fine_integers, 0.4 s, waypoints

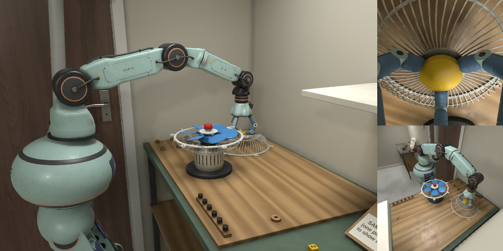R 671 94 70, -2 0 -100, 6 -100 0, 42, tips 0 -28 133, 25 16 132, -25 16 132. Base. Camera 18 -1115 494, 31 91 -27, 94 -33 -3
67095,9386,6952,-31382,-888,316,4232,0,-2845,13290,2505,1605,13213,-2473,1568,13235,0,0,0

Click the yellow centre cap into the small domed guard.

67080,9373,7594,-31412,-873,412,2729,0,-1544,12785,352,521,12036,-462,541,12110,6,-2,1
